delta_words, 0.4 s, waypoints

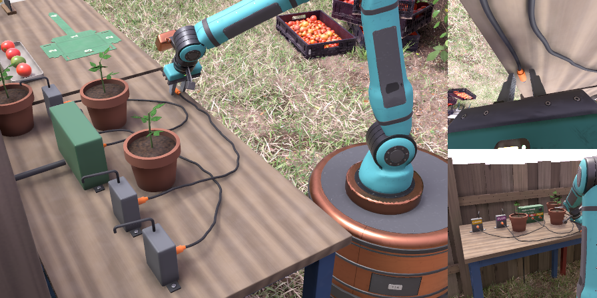R -172 842 1578, -25 88 41, -86 0 -52, 30. Camera 1661, -1 57 82, 100 2 0

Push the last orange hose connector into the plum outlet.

R down 2 close 30
